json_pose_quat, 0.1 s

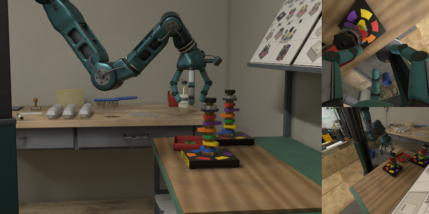R 447 -295 1108, 1 0 -100, -100 3 -1, 69, tips 0 -40 152, 39 22 152, -38 22 152. Base. Camera -273 -1418 1250, 47 87 -13, 88 -48 0
{"arm": {"position": [0.447, -0.295, 1.108], "rotation": [0.002, -0.697, 0.717, -0.002], "gripper": 0.069, "thumb": [0.000, -0.040, 0.152], "index": [0.039, 0.022, 0.152], "middle": [-0.038, 0.022, 0.152]}, "base": [0.000, 0.000, 0.000]}

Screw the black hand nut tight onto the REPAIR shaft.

{"arm": {"position": [0.477, -0.277, 1.108], "rotation": [0.001, -0.702, 0.713, -0.001], "gripper": 0.072, "thumb": [0.000, -0.043, 0.152], "index": [0.039, 0.023, 0.152]}, "base": [0.000, 0.000, 0.002]}
